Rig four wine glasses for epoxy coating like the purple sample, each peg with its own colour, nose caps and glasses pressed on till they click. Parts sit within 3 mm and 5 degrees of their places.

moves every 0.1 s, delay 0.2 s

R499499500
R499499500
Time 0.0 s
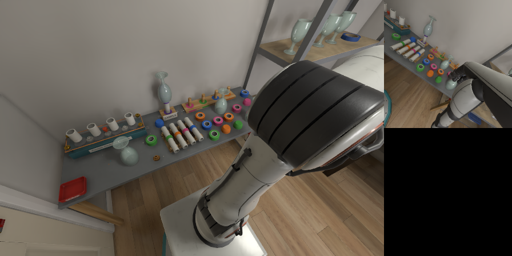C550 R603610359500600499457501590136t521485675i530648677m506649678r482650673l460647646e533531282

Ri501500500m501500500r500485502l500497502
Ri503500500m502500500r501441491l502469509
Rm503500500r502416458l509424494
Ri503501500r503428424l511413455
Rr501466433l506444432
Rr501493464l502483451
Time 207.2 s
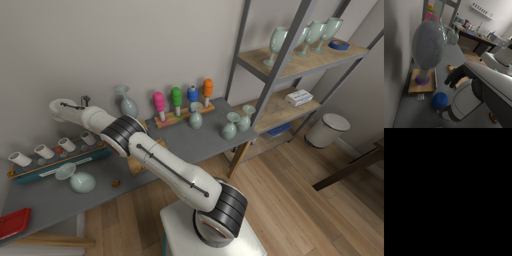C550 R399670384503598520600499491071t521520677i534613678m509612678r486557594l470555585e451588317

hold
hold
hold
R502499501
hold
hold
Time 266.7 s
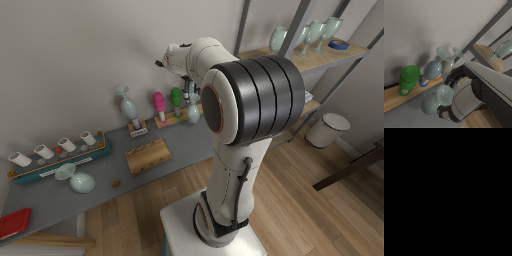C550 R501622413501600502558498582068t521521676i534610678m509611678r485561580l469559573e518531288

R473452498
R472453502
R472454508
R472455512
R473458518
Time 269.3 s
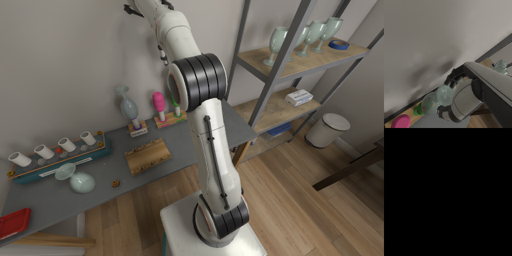C550 R476586439500600500558500582068t521521676i534609678m509611678r485561580l469559573e503543317

R501530499
R501529499
R501523499
R501517499
R501511499
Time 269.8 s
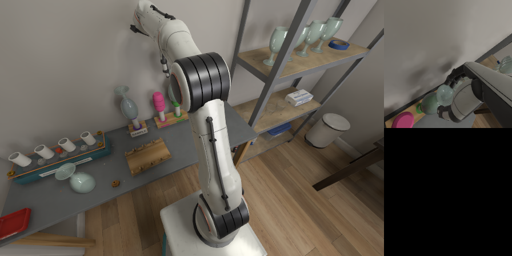C550 R476602439500600499558501582068t521521676i534609678m509611678r485561580l469559573e504541315

R501508499
hold
hold
hold
hold
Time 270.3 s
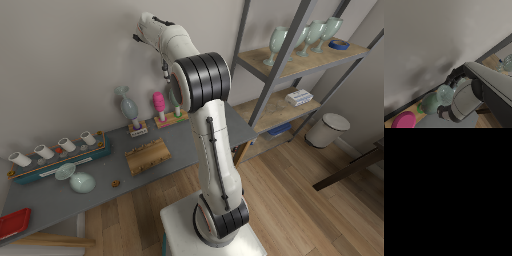C550 R476609439500600499558501582068t521521676i534609678m509611678r485561580l469559573e504541315

hold
R500499499t500512499i499493499m500494499
Rt500499500i500499500m500499500
R501498499i500501500m500501500
Rt500499500i500502500m500502500
Rt500499500i500503500m500503500
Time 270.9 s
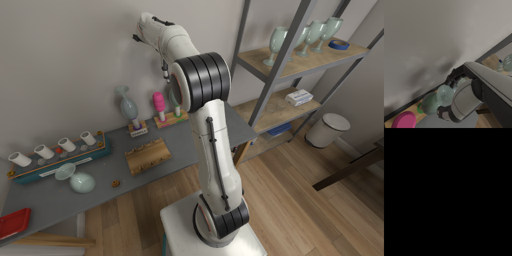C550 R476609439500600499558501582071t521519677i534610678m509611678r485561580l469559573e504541315

R501498499t500498500i500503500m500503500
R500494498t500496500i500506500m500505500r500499502l501498503
R500490498501500499500r500497509l500498504
R500487498502500499500t500498500r500499507l501497508
R500488499502500499500t500505500i500496500m500497500r500498511l501498510
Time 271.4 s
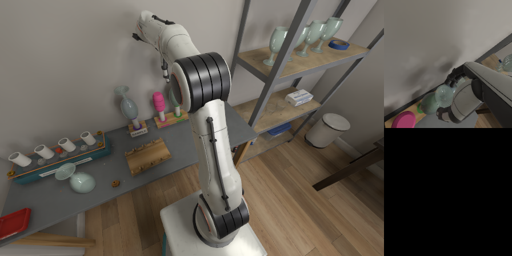C550 R476607439500600499558501582079t521516677i534616678m509617678r485560581l469558574e504541315

R500492499t500511500i500490500m500491500
R500499499t500513500i500488500m500488500
Rt500511500i500488500m500488500
Rt500510500i500489500m500488500
Rt500508500i500495500m500495500
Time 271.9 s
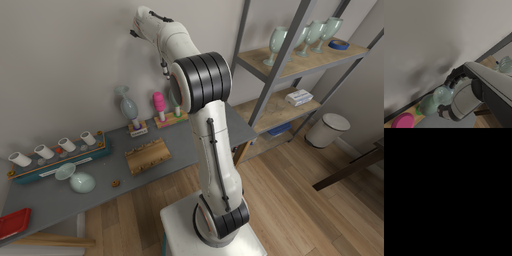C550 R476604439501600501558498582061t521526677i534607678m509608678r486557593l469556585e504541314

R500500499t500502500i500496500m500495500
Rt500503500
R501500499t500503499i500496499m500497499l501500499
R501500499t500501500i500499500m500499500l501500500
Rt500505499i499497499m500497499l500500499
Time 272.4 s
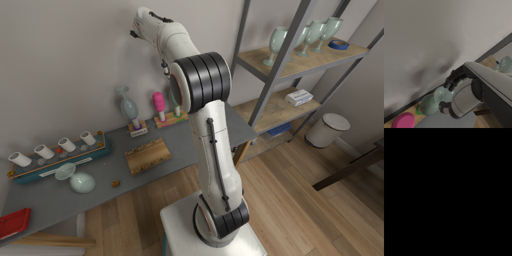C550 R476604439501600501558498582043t521534677i534598678m509598678r486557593l470556585e504541314

Rt501511498i499495499m500494499r500500496l500500497
R501500499t500500501i500501500m500501500r500500501l500499500
R501503499t500496501r500500501l501500501
R501507499m500504501
R501509499
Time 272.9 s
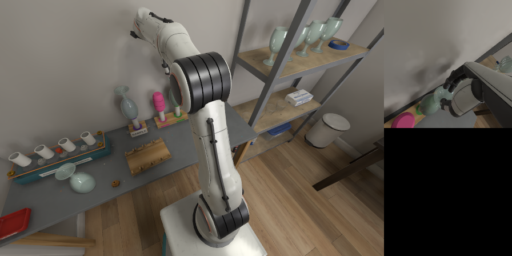C550 R476605438501600501558498582033t522540676i533595677m509595677r486557592l470555584e504541314

R501511499
R501515499
R501520499
R501523499
R502526499
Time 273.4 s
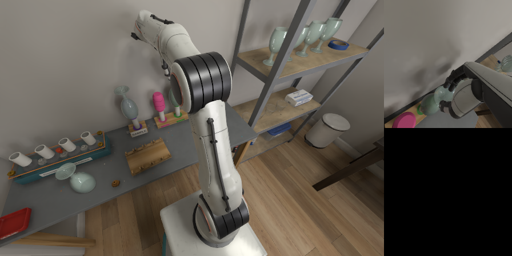C550 R475606439500600502557499582040t521536676i534597678m509598677r486557594l470556585e504541315

hold
R501525500t500500501i500501501m500501501
R501521500t500505500i500499500m500499500r500500498l500500498
R501516499t500511498i499496499m500496499r500500496l500500496
R501508499t501513498i499494499m500495499r500500496l501500496
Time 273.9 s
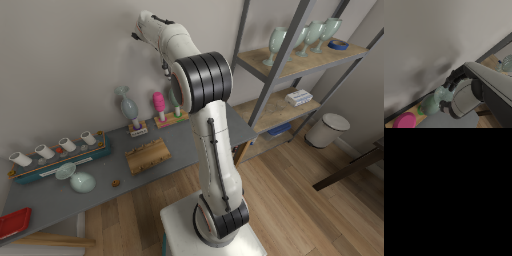C550 R475606440499600502557499582040t522536676i534597678m509598677r486557594l470556585e504541315

R501500500t501509498i500496499r500500497
R502494500t500497501i500505501m500505501r500500499l501500500
R501490499t499478503i501518502m500518502r500500503l500500502
Rt499468502i501525501m500525501
R500498498t500473501i500520500m500520500r500500503l500500503
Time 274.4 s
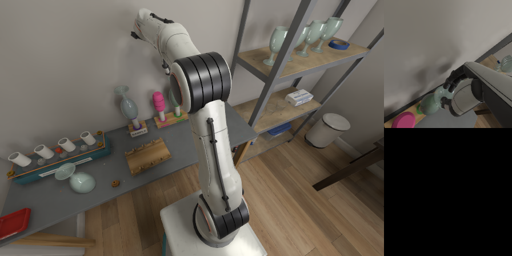C550 R476605438501600501558499582031t522544675i533596677m509596677r486557589l470556581e504541314

R500501498t500485500r500500502
hold
R501501499i500501500
hold
R501501499
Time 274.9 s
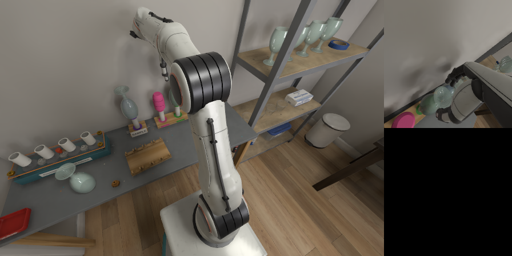C550 R475604438501600501558498582085t521513677i533619678m509620678r486557593l470556584e504541314

R501501499
hold
R501501499
R500501499
R500502499
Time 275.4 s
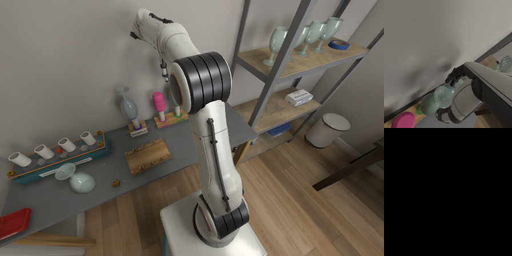C550 R476605438501600501558498582085t521513677i533619678m509620678r486557594l470556584e504541314

R501504499
R501506499
R501506499
R501506499t500502500i500497500m500498500
R501504500t500505500i500495500m500495500
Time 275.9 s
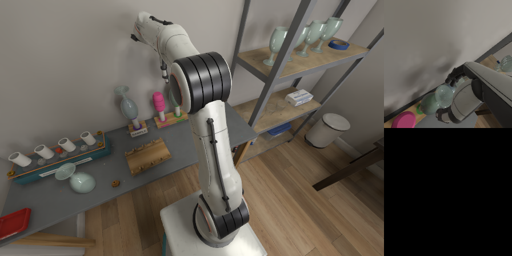C550 R476608438501600501558498582085t521513677i533619678m509620678r486557594l470556584e504541314

hold
R500500499t500504500i500495500m500495500
Rt500504500i500495500m500495500
Rt500504500i500495500
R501499499t500504500i500495500m500495500
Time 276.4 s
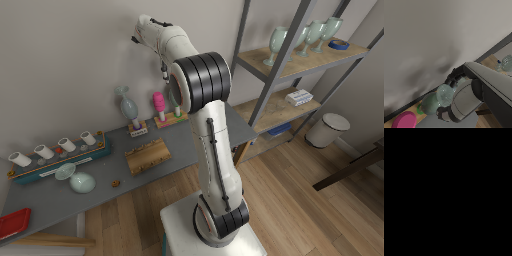C550 R475610438501600501558498582075t522518677i533613678m509614678r486557594l470556584e504541314

Ri500498500m500499500
Rt501513498i500495499m500495499r500501497l500500497
Rt501523497i499491499m500492498r500500496l501500496
Rt501524496i499489498m500490497r500500496l501501496
R501495499t501524496i499486498m500487497r500500496l501501496
R501491499r500500496l501501496
R501488499r500501496
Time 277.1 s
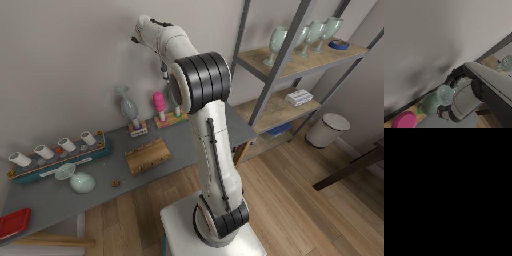C550 R475610438501600501558498582068t522521676i534611678m509612678r486557590l470556581e504541314

R501488499r500501496l500501497
R500490499r500501496l500501497
hold
Rt502524496r499501497l500501497
hold
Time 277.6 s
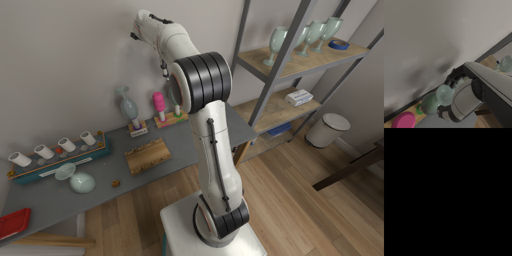C550 R476606438501600501558498582068t522521676i534610678m509611677r486558584l470558575e504541314

hold
R501500499r500502498l500501499
R501503499
R501504499
R501506499t501518498i499490499m500490498
R501505499t500506500i500497500m500497500
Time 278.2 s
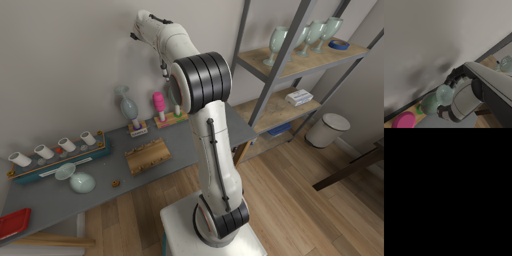C550 R475607438501600501558498582068t522521676i534610678m509611677r486560580l469559572e504541314

R501503500t500499500i500501500m500501500r500499500
R501500499t500499500i500501500m500501500
Rt500499500i500502500m500502500
Rt500498500i500502500m500502500
R500499499t500495500i500507500m500506500r500500502l500499502
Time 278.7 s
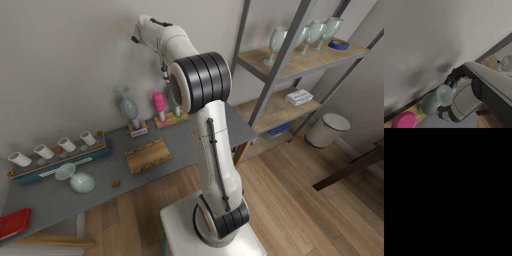C550 R476609438501600501558498582072t522519677i534612678m509613678r486559580l469560572e504541314

R501493499r500499505l501497504
R500486499t500497500i499504500l501497508
R498478496m500501500r500498509l500499505
R494476491t500498500i499502500m500502500l500499503
R486480482i500502500r500499506l501500502
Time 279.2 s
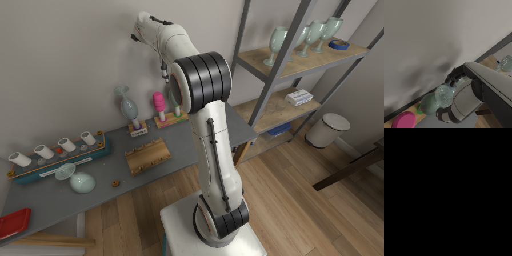C550 R475606438501600501558498582083t522514677i534618678m509618678r486558584l469557576e504541314

R477486473l501500502
R470492464r500500503l501500502
R466496460l500500502
R464500458l500500502
R464502458l500500502
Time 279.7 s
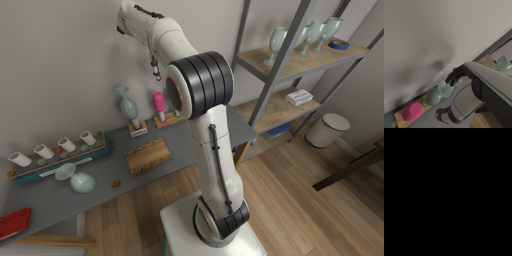C550 R465598427501600502558498582086t522513677i534620678m509620678r486557592l470556581e503538307

R464504457
R465504458l501499502
R464506458
R464506457
R465507458
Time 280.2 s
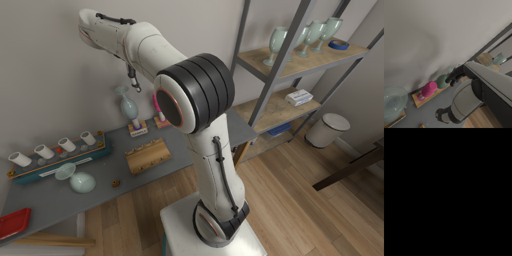C550 R445599404501600503558497582086t522513677i534620678m509620678r486557594l470556584e501535298

R465508458
R465509458
R465509459
R465510459
R466511459
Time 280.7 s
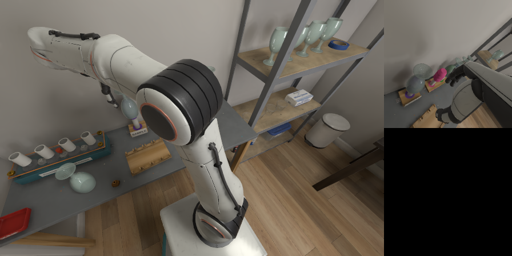C550 R425603382501600503558497582086t522513677i534620678m509620678r486557594l470555585e496536293

R466511459
R465512459
R466512460
R466513460
R466514460
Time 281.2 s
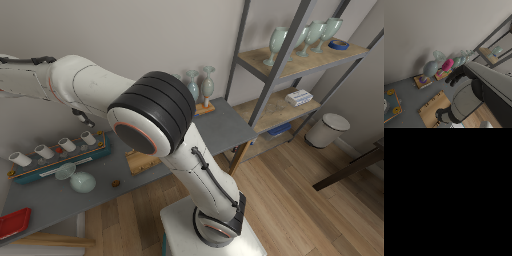C550 R405609359501600503558497582086t522513677i534620678m509620678r486557594l470555585e486539290

R466515461
R466516460
R466517461
R468519462
R469522463
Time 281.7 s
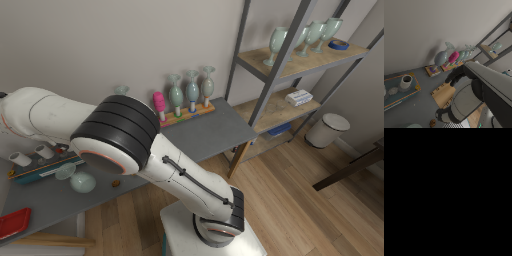C550 R386617337501600502558497582086t522513677i534620678m509620678r486557594l470555585e471547286

R474523469
R480522477
R488518486
R494514493
R499507498
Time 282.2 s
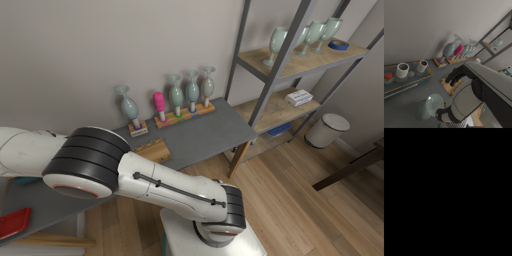C550 R370629320501600502558497582087t522512677i534620678m509620678r486557594l470555585e458558280

hold
hold
hold
hold
hold
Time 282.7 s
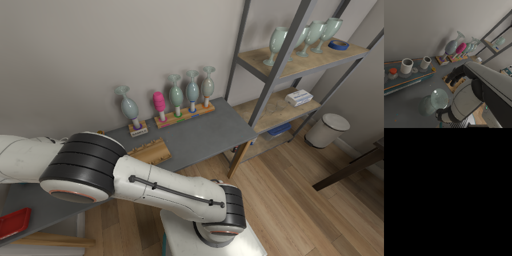C550 R369633318501600502558498582087t522512677i534620678m509620678r486557594l470555585e456560280

R501499501
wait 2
R502499500
hold
R501502500
R500508499
R499514499500500499500
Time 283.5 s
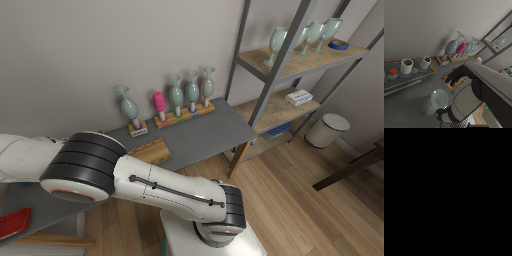C550 R369633318501600502558498582087t522512677i534620678m509620678r486557594l470555585e456560280

R500518499
R500518499t500505500i500495500m500495500
R501515499
R502509499i500495500m500495500
Rt500504500i500495500m500495500
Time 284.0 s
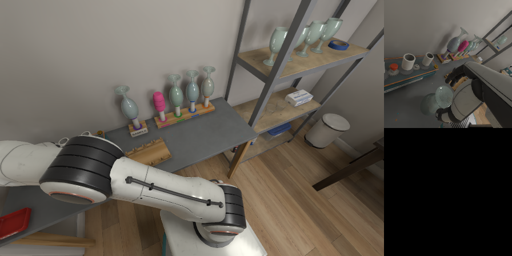C550 R368642318502600502558498582082t522515677i534618678m509618678r486557594l470555585e454562280

Rt499504500i500495500m500495500
R501498500i500495500m500495500
Rt500499500i500495500m500501500
Rt500504500i500498500m500498500
Rt501514498i499495499m500494498r500501497l500501497
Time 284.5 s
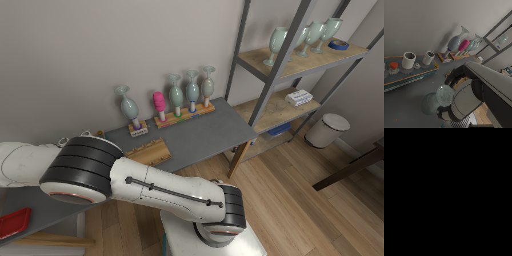C550 R368644317502600502558498582071t521519677i534611678m509612678r486557594l470555585e454562280

Rt502524497i499491499m500489498r500500496l501500496
R501496500t502524496i499489498m500489497r500500496l501501496
R501491500t501524496i499486498m500487497r500500496l501501496
R501485500t501524496m500486497r499500496l501501496
R501479500r499500496
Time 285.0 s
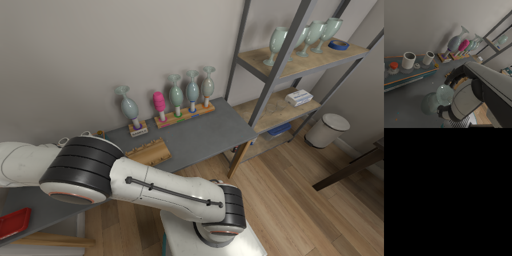C550 R368643317502600502558498582068t522522676i534610678m509612678r486557590l471556581e454562280

R502477500r500501496l500500497
R502480500r500501496l500500497
R501487499
Rm500487497r499501497l500501497
R501498500
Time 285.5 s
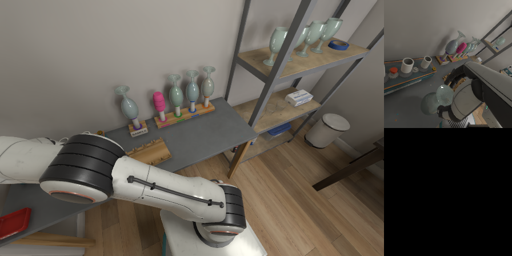C550 R368633318501600502558498582068t522521676i534610678m509611678r486557583l470557575e455561280

hold
Rr500502498l500502499
R503496499
R506493499
R511488499r499502499
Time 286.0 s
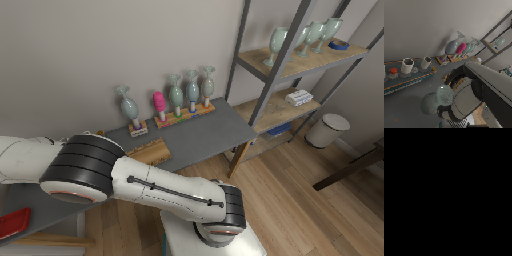C550 R368633317502600502558498582068t522521677i534610678m509611678r486559580l469559573e455561280

R516483500
R521479502
R527475506
R531472511
R535470517
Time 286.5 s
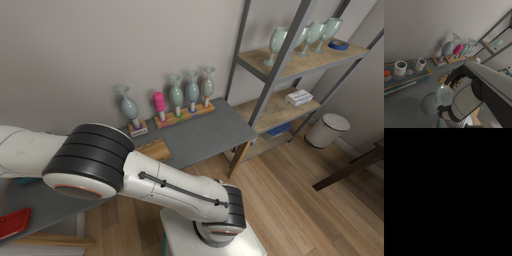C550 R376625318501600502557498582068t522521676i534610678m509611678r485561579l469560572e462554280

R537471522
R537472526
R537473530
R537474532
R535476533
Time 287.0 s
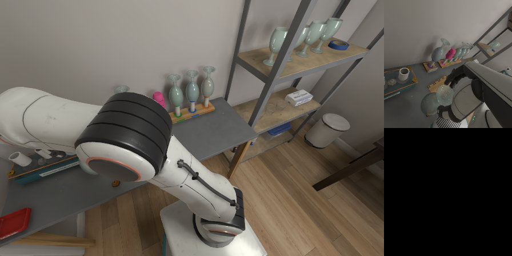C550 R394610329501600501557499582068t522521676i534610678m509611678r485561579l469560572e479541282

R534478534
R534478537
R534479538
R533480539
R532481539501500500500
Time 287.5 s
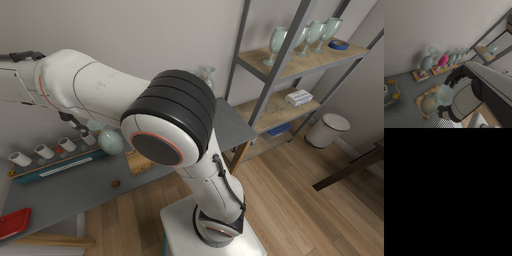C550 R413599348501600501557499582068t522521676i534610678m509611678r485561579l469560572e494535284

R531481540
R531482541
R529483542
R529484543
R528485544
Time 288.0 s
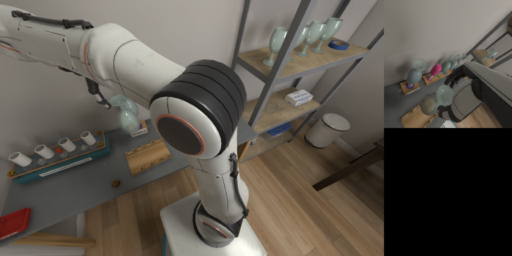C550 R430589369501600501557499582068t522521676i534610678m509611678r485561579l469560572e503533286

R526486544
R525487545
R524488546
R522489547
R519490548
